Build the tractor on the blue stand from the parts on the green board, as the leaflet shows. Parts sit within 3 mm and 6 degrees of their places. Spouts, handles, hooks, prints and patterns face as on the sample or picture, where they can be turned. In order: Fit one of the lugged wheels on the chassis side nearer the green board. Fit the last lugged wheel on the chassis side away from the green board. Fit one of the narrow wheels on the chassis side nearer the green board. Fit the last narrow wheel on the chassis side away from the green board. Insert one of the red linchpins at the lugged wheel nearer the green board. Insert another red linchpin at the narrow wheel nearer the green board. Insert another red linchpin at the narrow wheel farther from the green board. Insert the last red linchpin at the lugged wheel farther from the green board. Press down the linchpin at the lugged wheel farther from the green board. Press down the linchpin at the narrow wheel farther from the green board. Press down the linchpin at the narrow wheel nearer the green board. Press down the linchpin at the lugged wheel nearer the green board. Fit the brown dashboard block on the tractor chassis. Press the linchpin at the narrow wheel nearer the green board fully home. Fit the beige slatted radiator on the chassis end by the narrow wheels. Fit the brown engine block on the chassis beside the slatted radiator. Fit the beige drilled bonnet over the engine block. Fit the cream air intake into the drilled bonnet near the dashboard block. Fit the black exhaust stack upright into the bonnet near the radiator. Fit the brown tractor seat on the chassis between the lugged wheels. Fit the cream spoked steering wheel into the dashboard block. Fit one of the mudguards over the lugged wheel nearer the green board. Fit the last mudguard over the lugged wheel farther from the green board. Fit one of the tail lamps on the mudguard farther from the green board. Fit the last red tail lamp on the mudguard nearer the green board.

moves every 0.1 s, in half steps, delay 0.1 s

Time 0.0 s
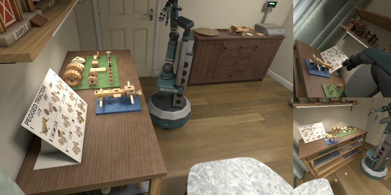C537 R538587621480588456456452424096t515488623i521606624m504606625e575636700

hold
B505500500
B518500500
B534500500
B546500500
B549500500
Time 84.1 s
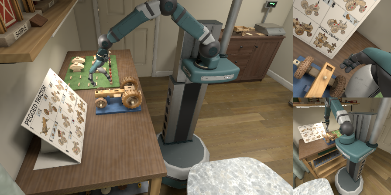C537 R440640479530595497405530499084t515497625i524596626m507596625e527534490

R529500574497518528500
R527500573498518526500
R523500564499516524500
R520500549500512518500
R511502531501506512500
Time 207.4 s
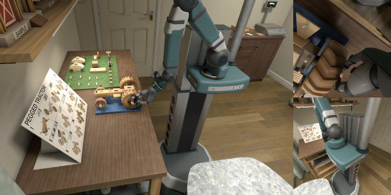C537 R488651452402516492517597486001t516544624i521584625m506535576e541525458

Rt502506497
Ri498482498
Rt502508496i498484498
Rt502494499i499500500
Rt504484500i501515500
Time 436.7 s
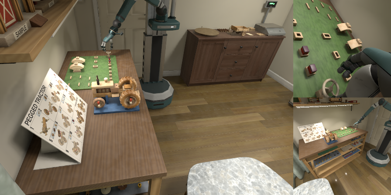C537 R419657644497600498425497434052t515513625i524580626m507580625e488544708

hold
R499512502
R501524503503498499500
R502528501
R500522500
R500512500
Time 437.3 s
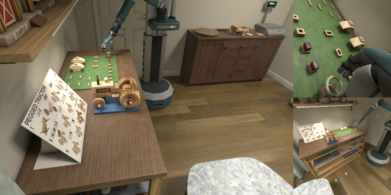C537 R419661644497600499425498434052t515513625i524580626m507580625e487546707

R500504500
hold
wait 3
Rt500506500i500495500m500495500
hold
Rt500506500i500495500m500495500
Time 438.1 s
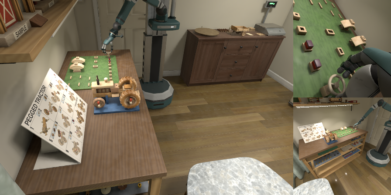C537 R419662644497600499425498434047t515516625i524578626m507578625e487547707

Rt500505500i500495500m500495500
Rt500504500i500495500m500495500
Rt500499500i500499500m500498500
Rt500504499i500498499
hold
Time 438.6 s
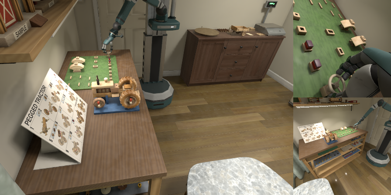C537 R419662644497600499425498434040t515518625i524574626m507573625e487547707

Rt501507499
Rt501505499i499497500m500498499
R500492500
R500476500
R500462500
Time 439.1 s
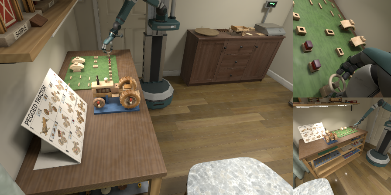C537 R419661644497600499425498434039t515520624i524574626m507573625e487547707

R502454501
R506442501
R516424504
R527408505500498500500
R533402506
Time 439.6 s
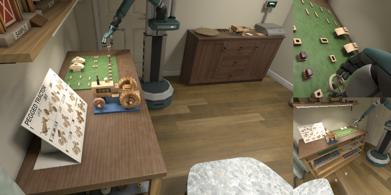C537 R421645645497600499425497433038t515520624i524574626m507573625e492538711

R536402505500498500500
R536404505498498499500
R532416503
R525436504500498500500
R515462501
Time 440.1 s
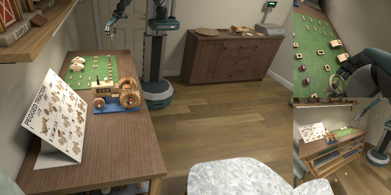C537 R430621646497600498427496432038t515520624i524574626m507573625e504523719

R507484499
R503498499501500498500
hold
hold
B501500500
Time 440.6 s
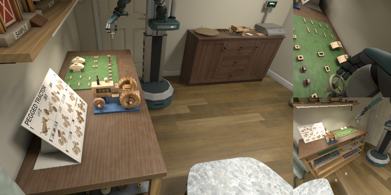C537 R432618646498600498427497432038t515520624i524574626m507573625e506520721

B506500500
Rt499504500 B513500500
B520500499
B527500498
B533500498
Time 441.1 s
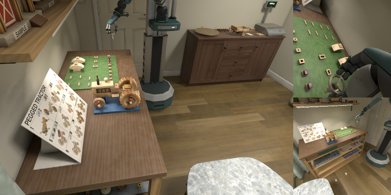C537 R433618641498600498427497432039t514520624i524573626m507573625e507520716

B539500498
B545500497
B550500497
B555500497
B560500497
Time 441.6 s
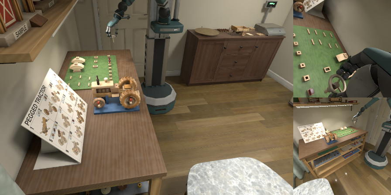C537 R437618619498600498427497432039t514520625i524573626m507573625e512520696

B564500496
B568500496
Rt501505500 B570500496
B572500496
B574499496
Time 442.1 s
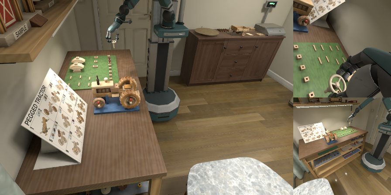C537 R443618586498600498426497433039t514520625i524573626m507573625e518520663

B575499496
B576500497
B575500498
B574500497
B573500496
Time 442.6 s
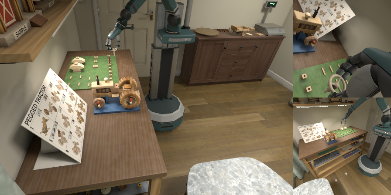C537 R449618549497600498425497434039t514520625i524573626m507573625e525520625

B570500496
B567499496
B564500496
B561500498
B556500498
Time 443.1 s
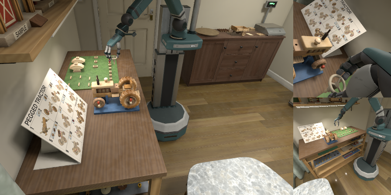C537 R454618515498600498424497435039t514520625i524573626m507573625e531520590

B550500497
R498498504 B545500498
B539500498
B534500498
B527500498
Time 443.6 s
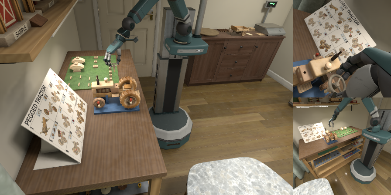C537 R457618492497600498423497436039t514520625i524573626m507573625e535520564

B520500499
B513500499
B507500500
hold
hold
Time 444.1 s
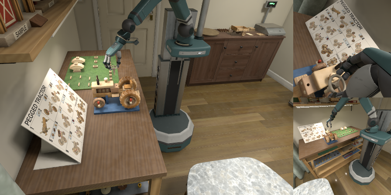C537 R458618485497600498423497436039t514520625i524573626m507573625e537520555

R508502484497498501500
R515506467495498502500
R516520461493498501500t502505499i500497500
R514534469495498502500
R508538481
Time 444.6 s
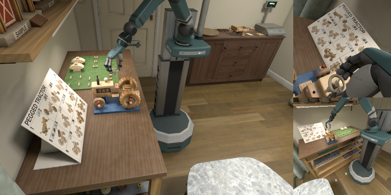C537 R460621479497600495424494435038t515520625i524574626m507573625e537521553

R505538491
R501528498
R502520501
R499510502
hold
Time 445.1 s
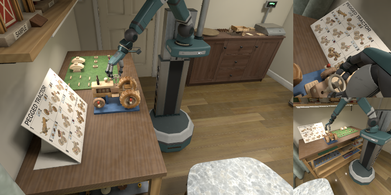C537 R461629477496600494425493435038t516520625i524574626m507573625e534525549

Rt499504499i500497499
hold
hold
hold
hold
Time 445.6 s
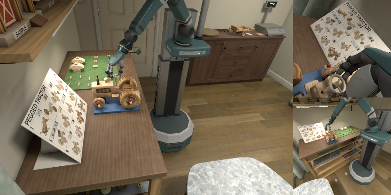C537 R461629477496600494424493435038t515520624i524573625m507573625e534525549

R501500498
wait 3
R500502500499498502500
R500504500500496504500
R503506499500496504500
R503506499501496503500
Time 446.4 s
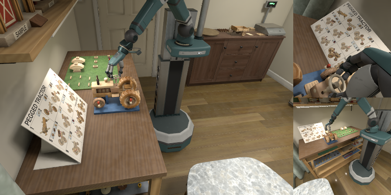C537 R461629477495600494425492434038t515520624i524573625m507573625e534525549

R500508500501498503500
R500508500
R500510500
R500508500
R500504500
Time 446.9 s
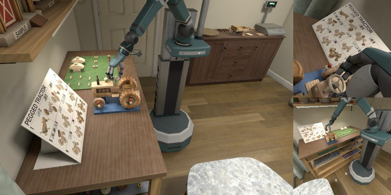C537 R461631477493600494427491433038t515520624i524573625m507573625e534526548

hold
Rt501504500
hold
Rt501503500m500499500
Rt500501500i500499500
Rt500499500i500501500m500501500
Rt500497500i500503500m500503500
hold
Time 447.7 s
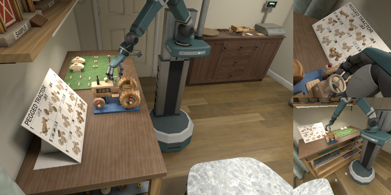C537 R461632477493600494427491433041t515519625i524575625m507574625e533526548

hold
R500498500i500501500
R500488500
R504480502
R511482510m500501500
R520492517
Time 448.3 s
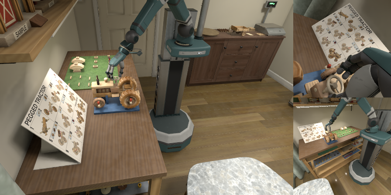C537 R462629477493600494427491433044t515517625i524577625m507576625e534525549

R523498521
R522500518501500498500
R514500512
hold
hold
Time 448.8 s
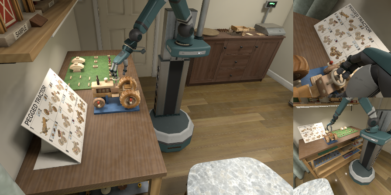C537 R466629481494600494427491433045t515517625i524577625m507577625e537521552

hold
R500506500
R500512500
R500514500
R500512500
R500512500i499500500
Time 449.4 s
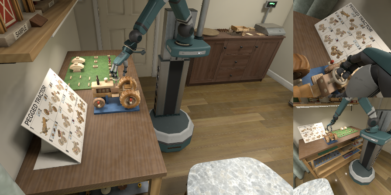C537 R466631481494600494427491433045t515517625i524577625m507577625e537522551

R500514500
R501514498m500500501
R503514499
R504516500
R503516499
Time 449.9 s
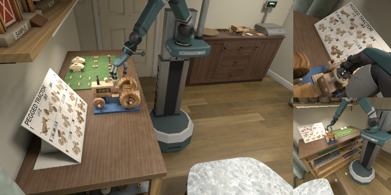C537 R466632481493600494427491433046t515517625i524578625m506577625e536523550

R503516499
R503516499i500498500
R504516500
R504518500m501500501
R504520497
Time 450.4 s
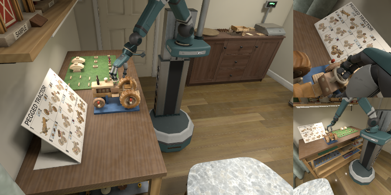C537 R466634481492599493427490433045t515517625i524577625m506577625e535524550

hold
R505520498
hold
R505520498m501501501
Ri499499500
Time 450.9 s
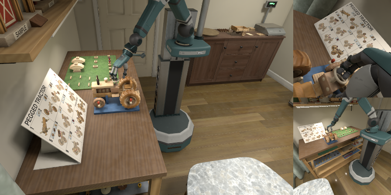C537 R466635481492599493427489433045t515517625i524577625m506576625e535524550

R504510497
R504504497
R504498497
R504492497m502502501
R504486497
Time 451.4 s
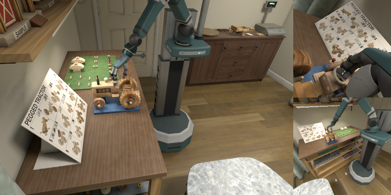C537 R466635481493600494427491433045t515517625i524577625m506576626e535524550

R503480499
R500486500m499500500
Ri501501500m499499499
Rm499499499
R500500500
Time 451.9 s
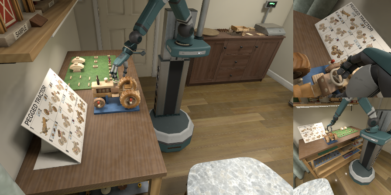C537 R466632481494600494427491433045t515517625i523576625m507577626e536523551

hold
R502508501
R504518500
R503520499
R500516500
R502516501
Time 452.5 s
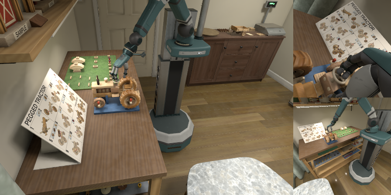C537 R467634481494600494427491433045t515517625i524577625m507576625e536524550

R502518501
R503516499i499499500m500502501
R503516499
R503518499
Rm500503502
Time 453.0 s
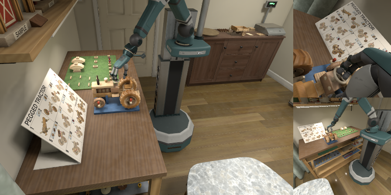C537 R466635481493599493427490433044t515517625i524577625m506575624e535524549

R503512499i499499500m501504502
R503506499
R503500499m501504502
R501496498i500498500m501504502
R501490498m501504502
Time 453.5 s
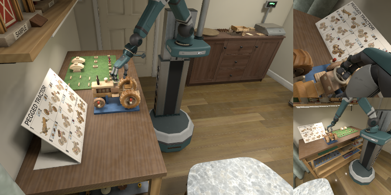C537 R467635481493600494427491433045t515517625i524578625m506576625e535524550

R499486497
R501490498
Ri500501500m500498499
Ri500501500
hold
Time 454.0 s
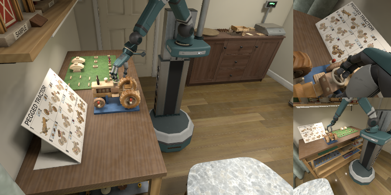C537 R467633481494600494427492433045t515517625i524577625m507578626e536523550

R498496504
R488488514500504500500
R475480530500508500500
R457484556500514500500
R441494578500518500500
R430498590500520500500
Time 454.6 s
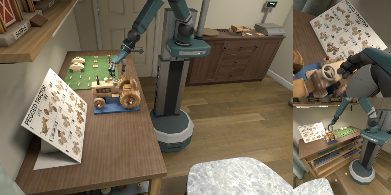C537 R462630487494600494423491437045t515517625i524577625m507578626e536522554

R427500592500522500500
R427500592500522500500
R426500594500522500500
R427500595502520501500
R427500595502520501500
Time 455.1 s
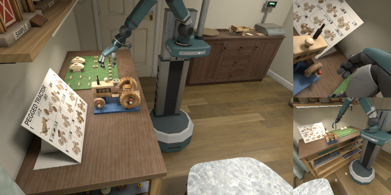C537 R443630510493600496412492453045t515517625i524577625m507578626e529522562

R427500595500520500500
R426500594499520502500
R427500595499520502500
R427500595500520500500
R430500594500518500500
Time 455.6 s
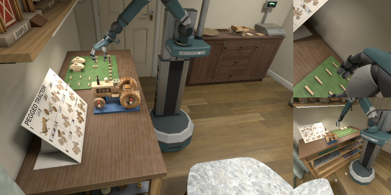C537 R424630534492600497405491470045t515517625i524577625m507578626e521526569

R434500587502516501500
R447500571501512503500
R461500552500510500500
R481498528
R493500512
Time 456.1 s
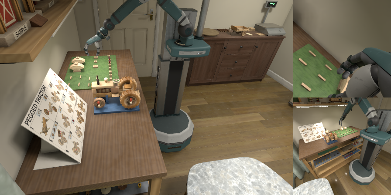C537 R409630554492600498402492483045t515517625i524577625m507578626e514531576

hold
hold
R501500498
B493500500
B481500503
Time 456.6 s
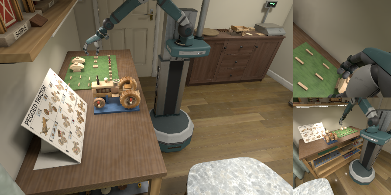C537 R408630555492600499402492484045t515517625i524577625m507578626e513532576

B467500506
B455500508
B445500509
B439499511
B436499512
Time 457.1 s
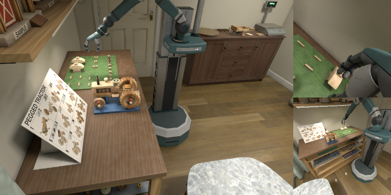C537 R406630572492600498402492482045t515517625i524577625m507578626e511532593

B436499510
B440499509
B447500509
B458500506
B470500505
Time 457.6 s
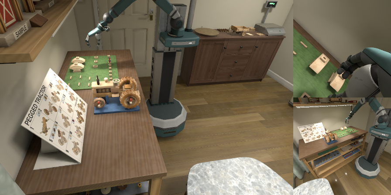C537 R401630597492600498403492478045t515517625i524577625m507578626e505532622

B483500504
B495500497
B501500482
R500500500 B501500463
B500500446
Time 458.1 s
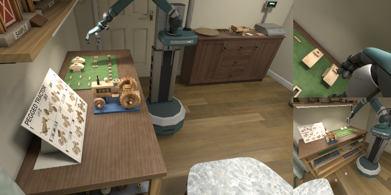C537 R399630606492600498402492480045t515517625i524577625m507578626e503532631

R499498506 B500500437
B500500435
R501500498 B500500439
B500500450
B500500465
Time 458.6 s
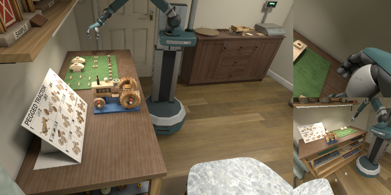C537 R391630644492600500400492502045t515517625i524577625m507578626e499532644

R501500498 B500500484
hold
R499500497
hold
hold
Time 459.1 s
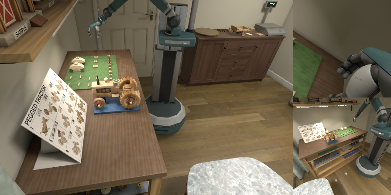C537 R391630651492600500401492507045t515517625i524577625m507578626e498532648

R502498501
hold
hold
hold
R489506478500496500500t500503500i500499500m500498499
R474512455500492500500t501512498i499494499m499493498
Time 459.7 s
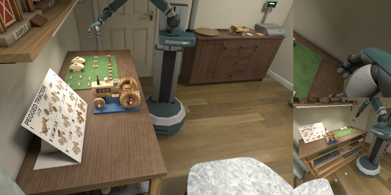C537 R391630651492600500401492506045t515517625i524577625m507578626e498532648

R459520431500488500500t500505499i500497500m500497499
R452524416500486500500t501513497i500493499m500493498
R449526408500486500500t500495501i501501501m500502501
R448526405499486502500m500502501
R449526403499486502500
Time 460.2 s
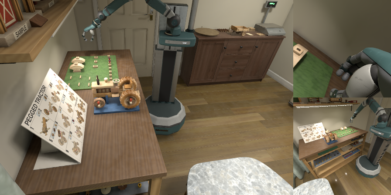C537 R381635633492600500400492496028t516527623i524571625m506571624e490541641

R448526405499486502500
R447526407499488502500
R452530411499488502500
R460538425499490502500
R471546444499494502500
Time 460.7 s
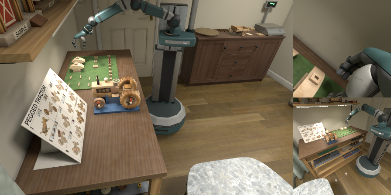C537 R367642609492600499402492484039t515520624i524574626m506574625e481561631

R483546468
R495540488
R501524498
hold
hold
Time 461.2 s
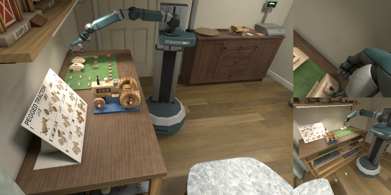C537 R363652602492600498402492482039t515520624i524574626m506574625e478576628

hold
R499514502
R499530502502498501500
R499534502
R500526500500500500500
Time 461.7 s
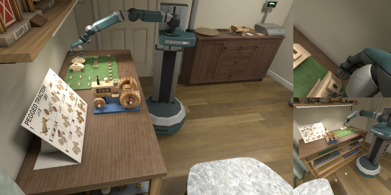C537 R363656602491600499402491481039t515520624i524574626m506574625e477578628

hold
R500504500
hold
hold
Rt500506500i500493500m500495500
hold
